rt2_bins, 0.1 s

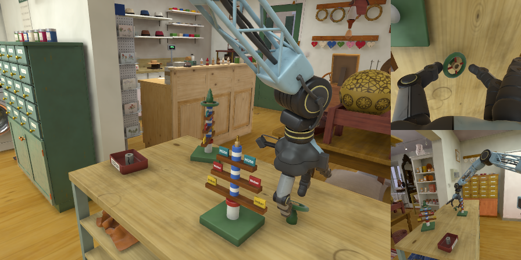R 532 -725 69, 20 -6 -98, 90 -39 21, 60, tips 0 -43 176, 30 123 159, 0 41 178, -30 125 157. Camera -91 -700 431, 89 34 -31, 37 -93 1

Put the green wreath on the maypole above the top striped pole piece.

0 128 128 128 128 128 128 152 128 128 128 128 127 129 128 128 128 128 128 128
